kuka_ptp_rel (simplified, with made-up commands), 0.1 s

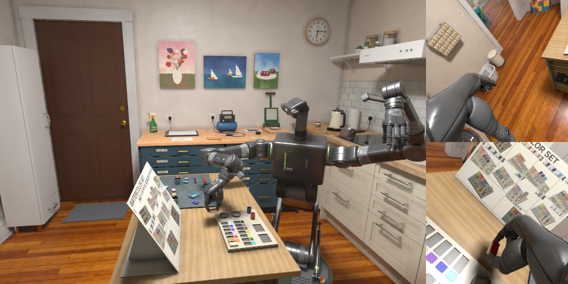R joints 95 51 -76 102 46 -96 90, 599 -310 77, 11 1 -99, 71 -70 7, 14, tips 15 27 124, 15 67 125, 6 45 63, -10 42 56, -22 41 51. L joints 139 60 -65 95 93 -115 35, 414 342 398, 0 0 -100, -100 0 0, 96, tips 15 12 123, 21 -106 124, 4 -106 125, -13 -107 122, -28 -104 102. Torso joints 164. Base. Camera 1556 90 632, -90 -38 -23, -39 92 0

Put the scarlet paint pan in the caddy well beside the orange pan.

R: PTP_REL {A1 0.47, A2 -4.55, A3 -1.26, A4 -4.31, A5 -0.91, A6 -0.53, A7 2.24}
R: GRIP(0.3)
L: PTP_REL {A1 -0.42, A2 0.28, A3 -0.10, A4 0.41, A5 0.02, A6 0.32, A7 0.09}
SET_torso({t1 2.1})
